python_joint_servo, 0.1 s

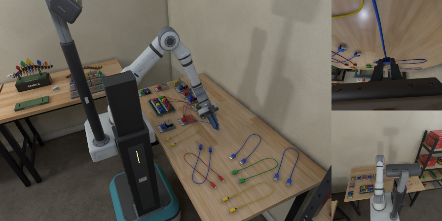R joints 101 43 116 -88 43 144, -186 -480 63, -71 -10 -70, 22 -97 -9, 16. Torso joints 497. Base. Camera -989 101 910, 76 -27 -60, -38 -92 -7
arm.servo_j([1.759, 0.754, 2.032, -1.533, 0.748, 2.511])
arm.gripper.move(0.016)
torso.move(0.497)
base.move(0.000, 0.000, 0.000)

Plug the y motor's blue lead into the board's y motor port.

arm.servo_j([1.700, 0.683, 2.081, -1.450, 0.789, 2.248])
arm.gripper.move(0.000)
